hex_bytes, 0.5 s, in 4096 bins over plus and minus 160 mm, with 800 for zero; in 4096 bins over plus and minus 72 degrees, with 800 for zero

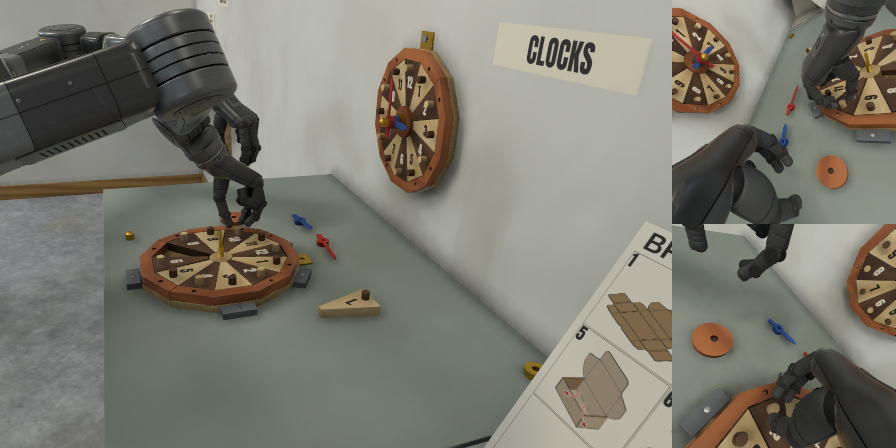R -161 399 937, 1 100 -5, 82 2 57, 17, tips 16 29 125, 24 59 125, 6 63 125, -10 42 57, -22 41 52. L -196 333 1106, 0 100 0, -88 0 48, 33, tips 15 -23 124, 23 -71 125, 7 -71 125, -9 -41 66, -22 -40 59. Base. Camera 455, 2 39 92, 100 -5 0

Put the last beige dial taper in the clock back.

34994D7E7804824A22AFB8007FF8088018158008008178058027F28398077F383E8007FB801800800800A89800800800800800800800800800800800800800800800800800800
